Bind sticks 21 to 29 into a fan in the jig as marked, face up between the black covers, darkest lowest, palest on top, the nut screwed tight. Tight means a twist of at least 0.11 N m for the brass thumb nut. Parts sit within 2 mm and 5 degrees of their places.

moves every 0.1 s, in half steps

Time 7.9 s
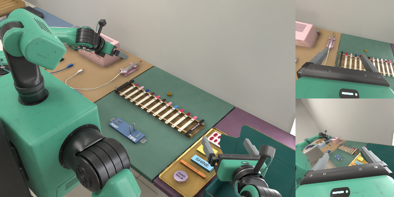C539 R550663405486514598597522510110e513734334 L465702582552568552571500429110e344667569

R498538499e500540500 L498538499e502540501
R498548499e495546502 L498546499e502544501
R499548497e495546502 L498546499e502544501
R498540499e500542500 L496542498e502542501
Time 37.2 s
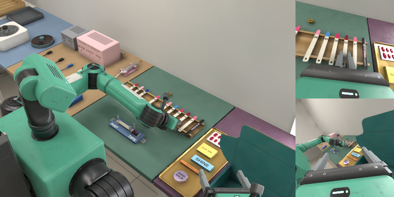C539 R550696405486513598597522510110e513768334 L529750517555565553569500428013e436712556

L489460499500516500500
L479444497500530500500
L468442498498546499500
L460446496499558497500e406466553
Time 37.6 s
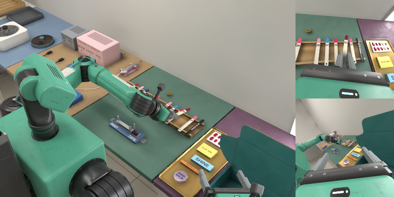C539 R550696405486513598597522510110e513768334 L525739516566566536548500412013e427706563

L449464496501564498500e388472553
L440480496500564500500e381482545
L429494495499564502500e370488540
L419498497500564500500e366482530
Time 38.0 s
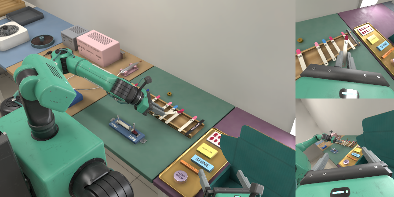C539 R550695405486513598597522510110e513768334 L511736515575566501502500400013e402701573

L410500497498564499500e364476520
L402500498497564501500
L396500499499562502500
L394498503499558502500
